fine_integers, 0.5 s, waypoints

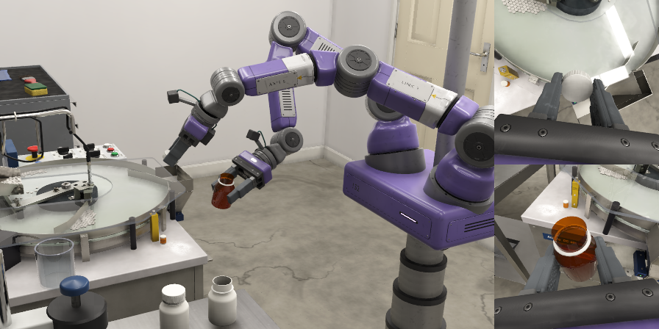R 500 -188 974, 89 20 -40, 31 -92 23, 47. L 615 -236 1069, 48 -36 -80, -50 -86 8, 39. Camera 1091 1114 1565, -42 -84 -34, -90 44 1
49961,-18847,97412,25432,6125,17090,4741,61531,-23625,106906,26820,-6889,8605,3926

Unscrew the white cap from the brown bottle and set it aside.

46952,-23535,91473,27184,2053,16731,3806,64615,-26241,101132,26668,-8510,9215,2939
